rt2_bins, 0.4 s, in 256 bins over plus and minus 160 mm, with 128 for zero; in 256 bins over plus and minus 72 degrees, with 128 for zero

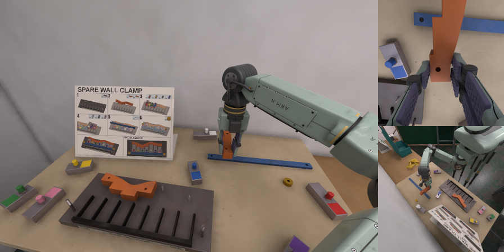R 686 33 114, 1 0 -100, 26 -96 0, 32. Base. Camera 241 28 479, 80 27 -54, 32 -95 0

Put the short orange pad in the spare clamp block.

0 79 154 128 128 128 183 255 128 128 128
